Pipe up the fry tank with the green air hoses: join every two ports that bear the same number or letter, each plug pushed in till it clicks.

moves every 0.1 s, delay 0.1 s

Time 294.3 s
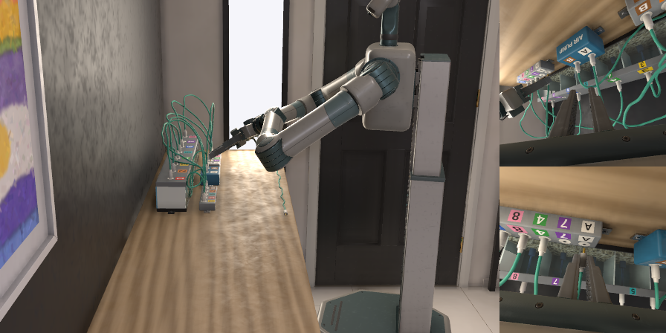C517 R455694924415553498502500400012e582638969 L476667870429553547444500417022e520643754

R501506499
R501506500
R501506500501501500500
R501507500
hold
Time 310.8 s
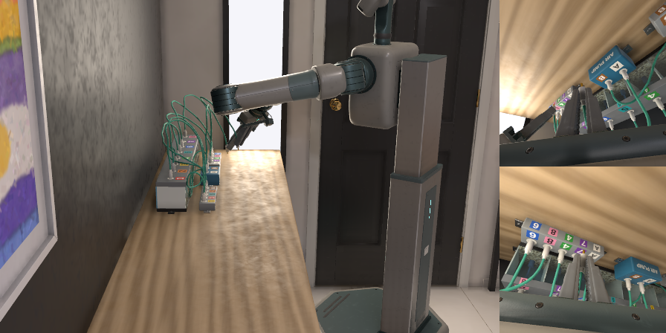C517 R474689937439576477535499406011e591615979 L487670884459583537433500426010e481604784

R462509495 L480493523507480512500
R471506496 L484493518506484510500
R479503497 L489494513504488508500
R489501498
L499497503
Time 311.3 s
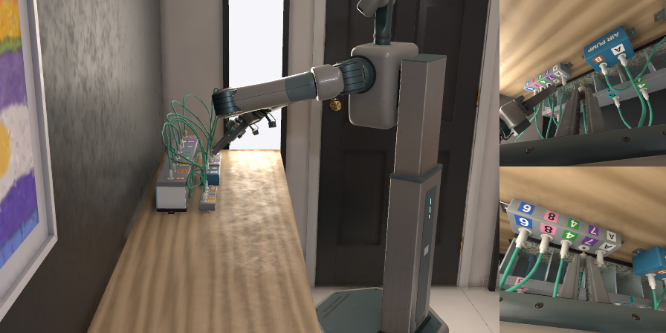C517 R456694934432570480528499404011e582620969 L478667894437571531457500410010e481609799

hold
hold
hold
hold
L501499500
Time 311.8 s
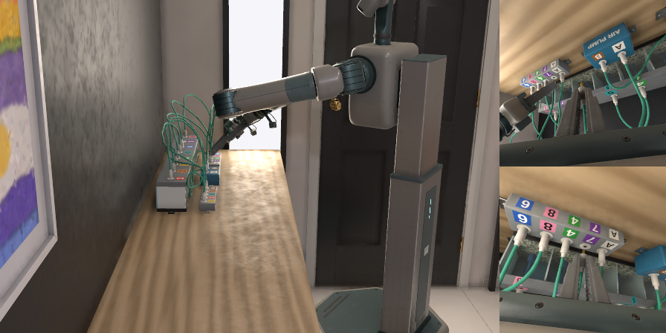C517 R455694934431570480528500404011e580620967 L477667895434570529459500409010e481610801

hold
hold
hold
hold
hold
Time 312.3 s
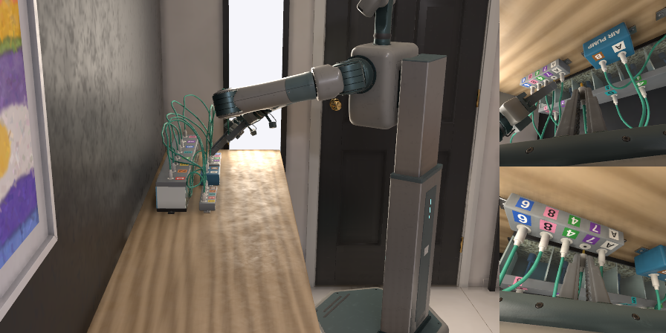C517 R455694934431570480528500404011e580620967 L477667895434570529459500409010e481610801

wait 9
R503499499
R503501499
R504503499
R503505499500501500500
R502505499
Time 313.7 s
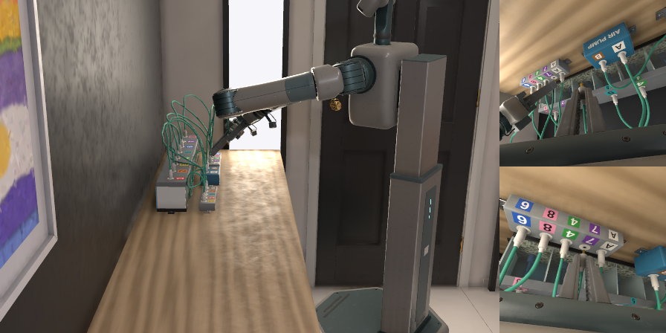C517 R455695934431570480528500404011e581621967 L477667895434570529459500409010e481610801

R502506499
R502507499501500499500
R503505500
hold
hold
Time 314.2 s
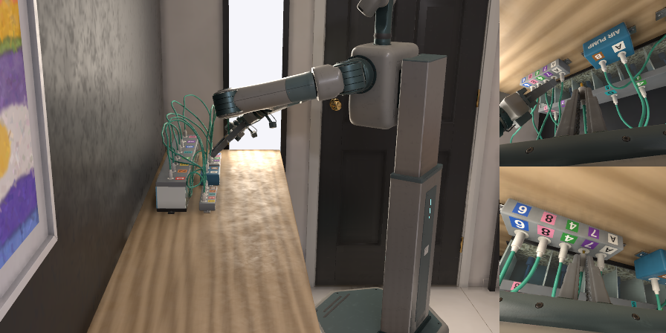C517 R455697933431570481527500404011e580622967 L477667895434570529459500409010e481610801

hold
R503508501
R504513501501500497500
R505517501
R506521502502501496500
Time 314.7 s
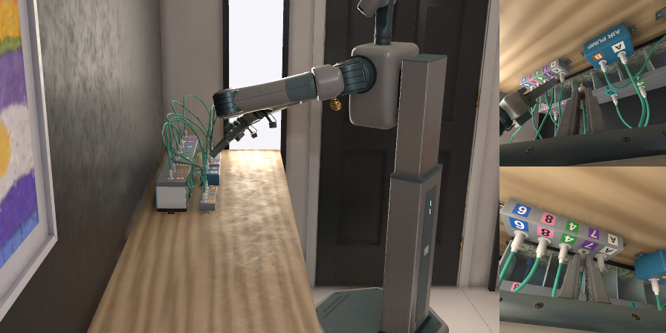C517 R456697934431570480527500404011e580622966 L477667895434570529459500409010e481610801

R507523502502501495500
R508528503502501493500
R508532503502501492500
R509535504502501491500
R509535504
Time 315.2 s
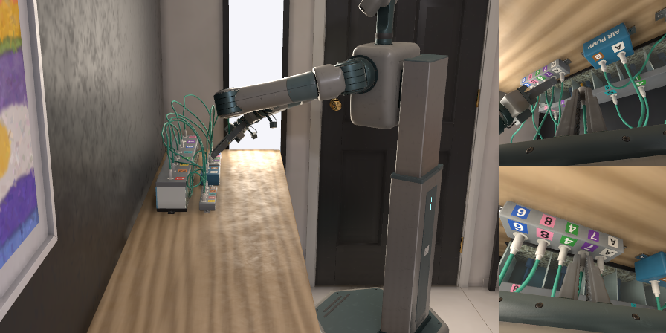C517 R456698934431570481527500404011e580624965 L478667894434569530459500409010e481610801

R509530504
R508523503502500494500e495501494
R506515502501500496500
R504506501501500498500
R502499500500500500500
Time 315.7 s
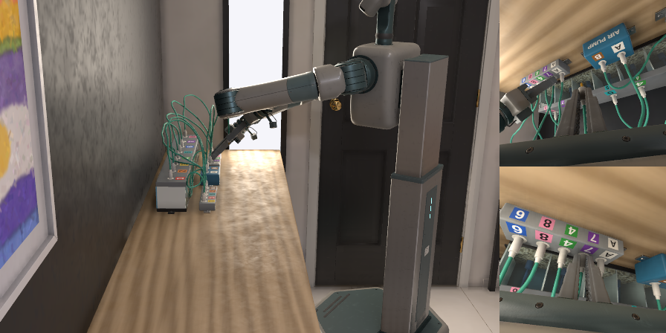C517 R455699933431570481527500404011e580623965 L477667894434569529459500409010e481610801

R502498499
hold
R502497500
hold
hold
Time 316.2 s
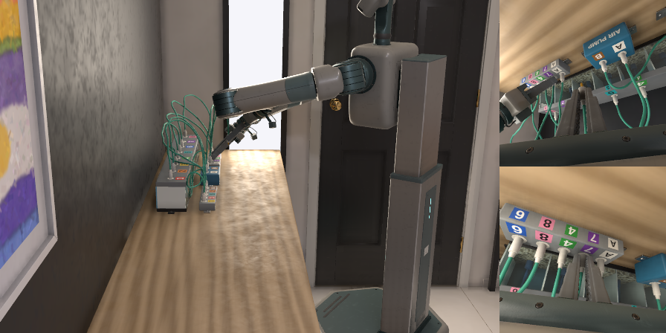C517 R455699933431570480527500404011e580623966 L477667895435570529459500409010e481610801

R502497500500500500512
hold
hold
hold
hold
R504498499
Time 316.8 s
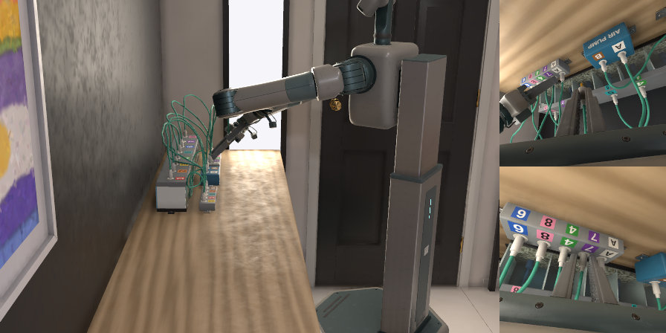C517 R456699934431570480527500404023e580623966 L477667895434570529459500409010e481610801

R507494500
R512488502
R517482503
R524475504
R529467503
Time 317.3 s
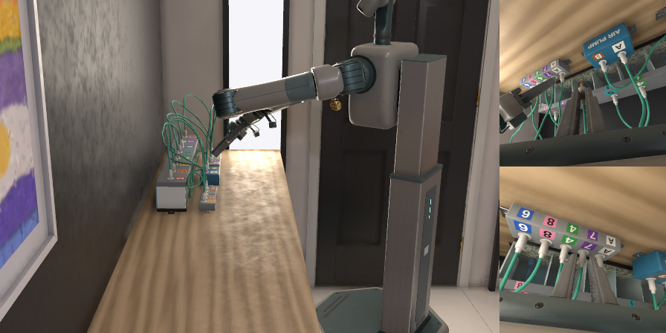C517 R458696934431570481527500404023e583621969 L477667895435570529459500409010e481610801

R533459502
R535454502 L501499501
R534455508500500500500e527474528 L502499507500501500500
R530460517 L502500516500503500500
R522467533 L501500531500507500500
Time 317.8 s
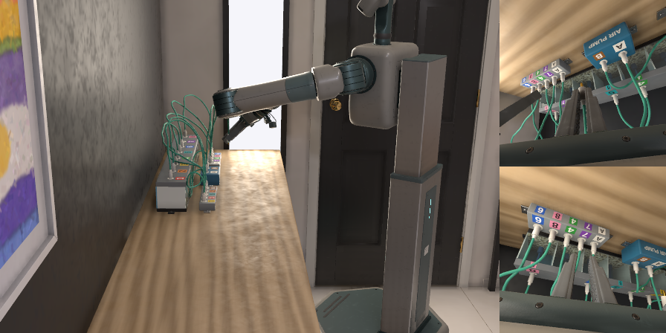C517 R472679937431570481527500404023e594614981 L477667896435570530458500409010e481610801

R516476547 L497501544500510500500e501495523
R510481556 L485501548500512500500
R508484557 L472502546500514500500
R506487546 L457503539501515500500e498490500
R504490533 L448502534501515500500
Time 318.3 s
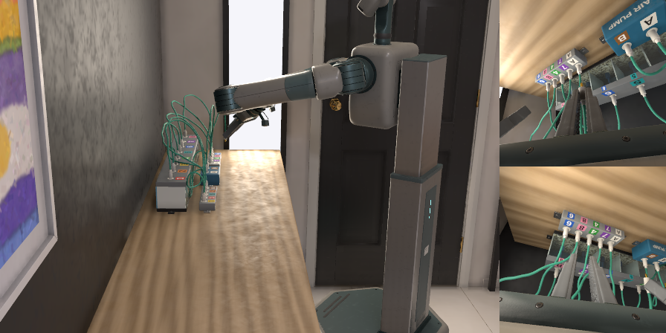C517 R477670956431570481527500404023e603605989 L471668913440570538446499416010e482608809

R502494518 L442502530501515500500
L440503529501515500500
L440503528501514501500e500493507
R501499500 L442502528501513501500e501493514
L446502525501510501500e502494519
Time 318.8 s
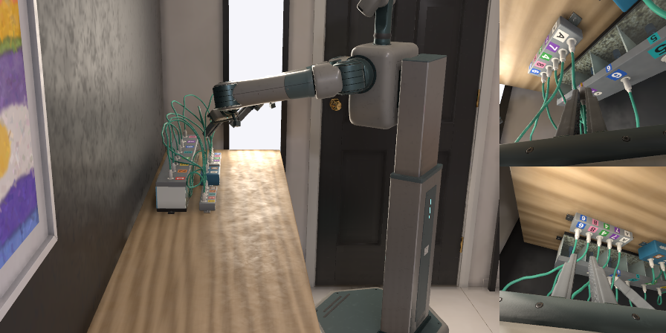C517 R477668963431570481527500404023e606604991 L448670925449570550430500429010e481605808

L450503523501507501500e503495526
L455504520
L460503517
L470502513
L479501509
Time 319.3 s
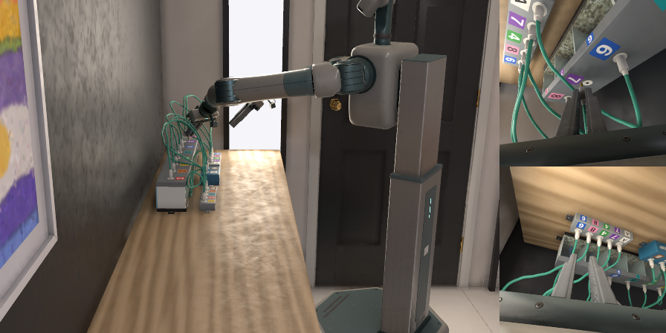C517 R477668963431570481527500404023e606604991 L429672934453570554424500435010e482602817

L488500504
hold
hold
hold
hold
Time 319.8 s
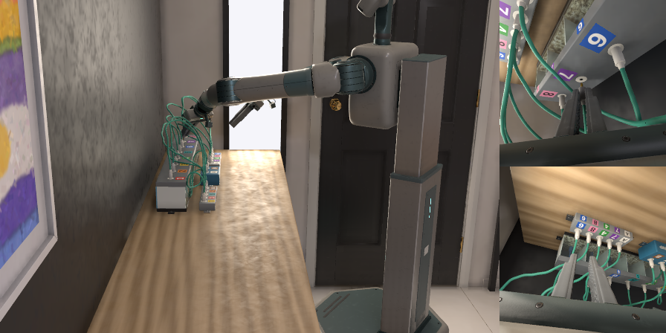C517 R477668963431570481527500404023e606604991 L425673936453569554425500434010e483603821

hold
hold
hold
hold
hold
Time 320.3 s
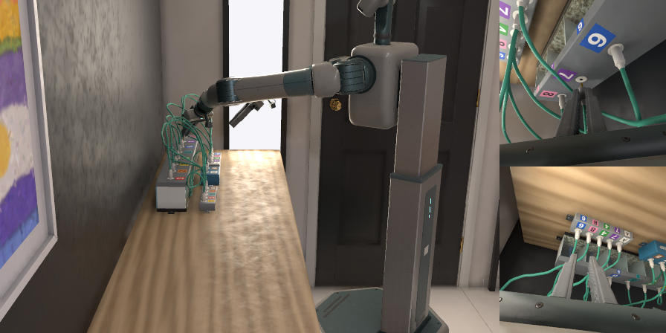C517 R477668963431570481527500404023e606604991 L425673936452569554425500434010e483603821

hold
hold
hold
L501502499
L501505499
L501506499500500499500
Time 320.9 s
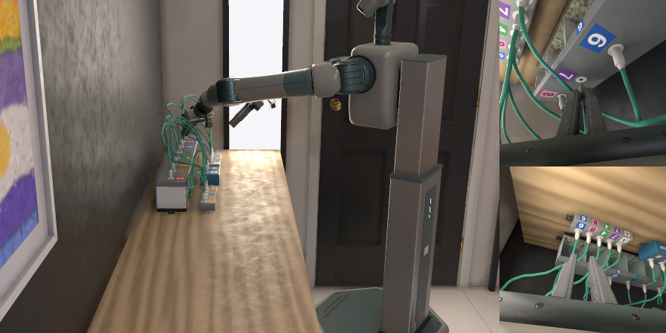C517 R477668963431570481527500404023e606604991 L425673936452569554425500434010e483603821

L501506499
L501506499
L502507498
L502506498499500500500
hold
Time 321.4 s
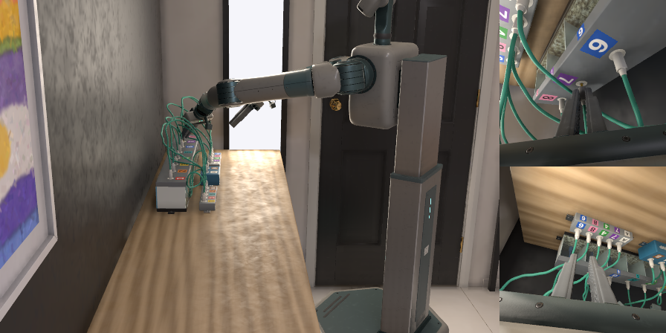C517 R477668963431570481527500404023e606604991 L425675936453569554425500434010e483604821

hold
hold
hold
L501509498498500498500
L501513498
L501518497497500498500
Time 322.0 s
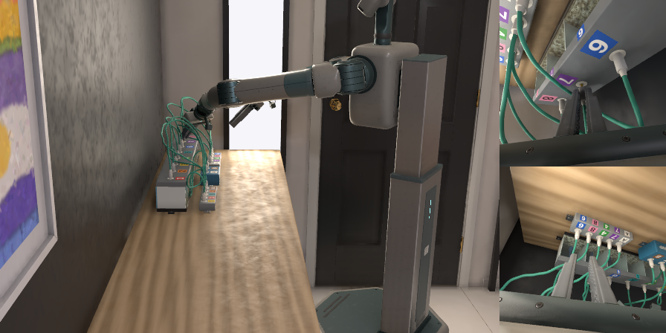C517 R477668963431570481527500404023e606604991 L425675936453570554425500434010e483605822

L501522497497499498500
L501524496496499497500
L501529495495499496500
L501533494
L501536493494499495500
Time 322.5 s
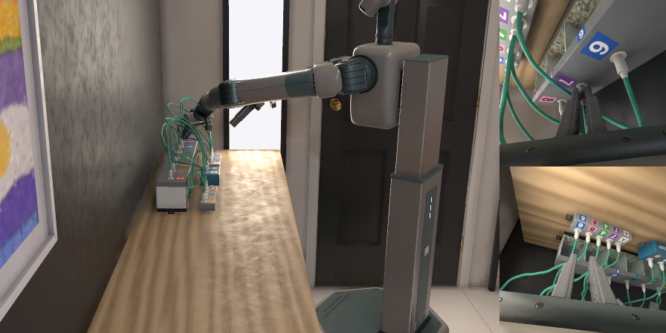C517 R478668963431570481527500404023e606604991 L424676936453570554425500434010e484606823

L501536493
L501533494
L501523495495500497500e503503510
L501515497497500498500e502500505
L501507498499500500500
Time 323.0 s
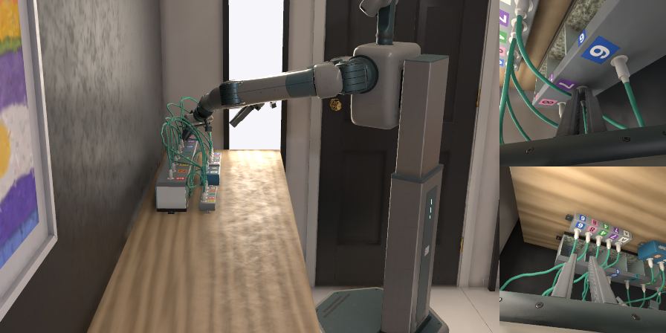C517 R478668963431570481527500404023e606604991 L425678936453570554425500434010e484607824

L501500499500500501500
L501498500
hold
hold
hold
